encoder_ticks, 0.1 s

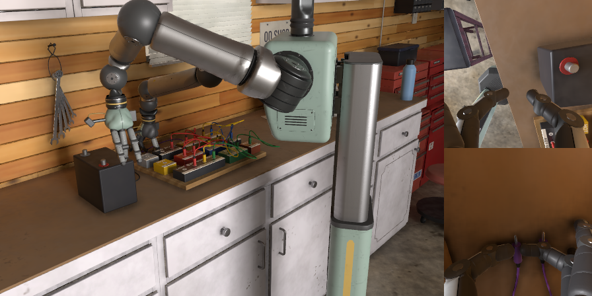R joints 80 14 -132 15 -57 34 132, 726 -385 2, 11 -5 -99, 91 -40 12, 6, tips 0 -14 128, 23 85 142, 0 10 128, -23 81 143. L joints 119 21 -124 94 -69 26 -69, 557 148 201, -3 4 -100, 67 -74 -5, 25, tips 0 22 145, 23 -103 129, 0 -21 147, -23 -102 129. Torso joints 833. Base. Camera -60 1265 658, 25 -91 -33, -97 -26 -2
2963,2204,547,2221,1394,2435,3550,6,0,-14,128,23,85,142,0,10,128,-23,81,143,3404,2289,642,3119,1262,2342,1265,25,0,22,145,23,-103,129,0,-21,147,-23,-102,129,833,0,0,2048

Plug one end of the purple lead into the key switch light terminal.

2985,2228,577,2273,1375,2398,3544,0,0,-7,124,23,84,143,0,0,123,-23,79,145,3405,2289,642,3120,1262,2342,1266,24,0,22,145,23,-103,129,0,-21,147,-23,-102,129,833,0,0,2048
